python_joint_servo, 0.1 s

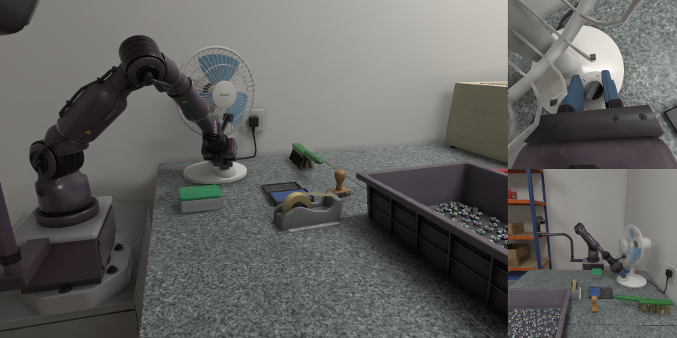R joints 34 47 61 118 18 7 -80, 393 222 64, 27 71 -65, 93 -36 0, 31. Camera 253 -760 361, 22 92 -32, 97 -23 0
arm.servo_j([0.588, 0.823, 1.070, 2.060, 0.315, 0.115, -1.388])
arm.gripper.move(0.031)

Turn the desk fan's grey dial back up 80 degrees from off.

arm.gripper.move(0.048)
